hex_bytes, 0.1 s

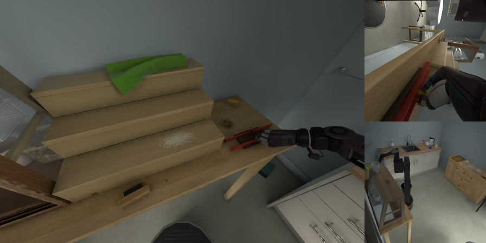R 326 409 318, -29 57 77, -94 0 -35, 3, tips 13 27 104, 13 49 106, 5 37 56, -8 35 50, -18 34 46. Base. Head 0 45. Camera 1450, 0 71 71, 100 0 0

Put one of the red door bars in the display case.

7C57FD7D8800800800FFF800800800800800800800800800800800800800800800800800800800800
